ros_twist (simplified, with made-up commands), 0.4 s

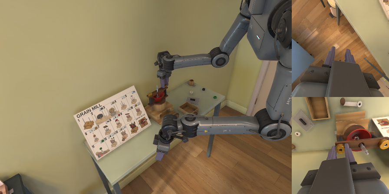R 498 -263 215, 0 0 -100, 52 85 0, 28. L 435 270 167, 26 2 -97, 6 -100 0, 34. Base. Camera 300 790 908, 25 -77 -59, -96 -25 -9

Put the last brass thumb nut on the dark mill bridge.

right_twist: {linear: {x: 0.000, y: 0.000, z: -0.003}, angular: {x: 0.00, y: 0.00, z: 1.56}}
right_gripper: {position: 0.038}
left_twist: {linear: {x: 0.000, y: 0.000, z: 0.000}, angular: {x: 0.00, y: 0.00, z: 0.00}}
left_gripper: {position: 0.034}
cmd_vel: {linear: {x: 0.000, y: 0.000}, angular: {z: 0.000}}
